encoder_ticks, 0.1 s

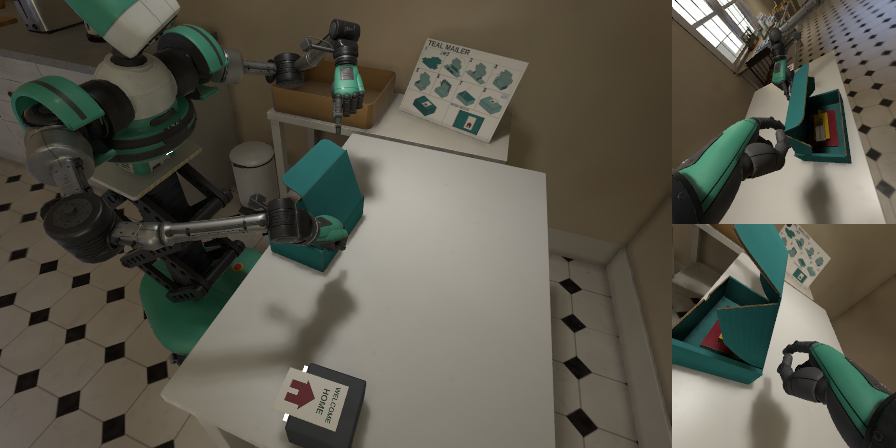R joints 88 38 -76 70 107 -63 -48, 625 -116 868, 1 6 -100, 30 95 6, 0, tips 33 78 95, 29 109 121, 6 40 64, -10 37 59, -22 38 55. L joints 68 54 -29 101 93 -89 -25, 522 222 1010, 2 -4 -100, -47 88 -5, 0, tips 33 -78 95, 29 -110 121, 5 -40 64, -10 -38 59, -22 -38 54. Torso joints 187. Base. Camera 867 -607 1476, -29 66 -69, 92 40 1
3049,2477,1186,2849,3268,1335,1506,0,33,78,95,29,109,121,6,40,64,-10,37,59,-22,38,55,2821,2664,1716,3195,3111,1037,1766,0,33,-78,95,29,-110,121,5,-40,64,-10,-38,59,-22,-38,54,187,0,0,2048

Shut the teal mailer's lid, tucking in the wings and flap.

3081,2378,1159,2738,3240,1263,1450,0,33,78,95,29,109,121,5,40,64,-10,38,59,-22,38,55,2861,2625,1682,3213,3084,1007,1808,0,34,-78,95,29,-110,121,5,-40,64,-10,-37,58,-22,-38,54,187,0,0,2048
